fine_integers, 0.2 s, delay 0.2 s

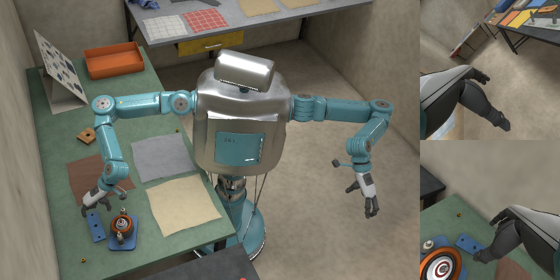R 410 -546 162, 0 0 -100, 37 -93 0, 51, tips 15 2 125, 15 92 126, 6 43 74. L 400 430 282, 0 0 -100, -88 -47 0, 96, tips 15 12 123, 21 -106 124, 4 -106 125. Base. Camera 1261 -132 1512, -68 1 -73, -3 100 3
41047,-54576,16196,30844,5900,60,5109,1511,163,12466,1534,9195,12554,645,4348,7428,40028,42987,28228,-26911,16196,-51,9600,1518,1198,12310,2118,-10565,12424,410,-10619,12530,0,0,0

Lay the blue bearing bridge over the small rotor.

38670,-57655,15829,30601,7035,57,5073,1519,242,12466,1539,9200,12548,645,4336,7378,40037,42991,28226,-26909,16192,-42,9600,1518,1198,12310,2118,-10565,12424,410,-10619,12530,1,0,3
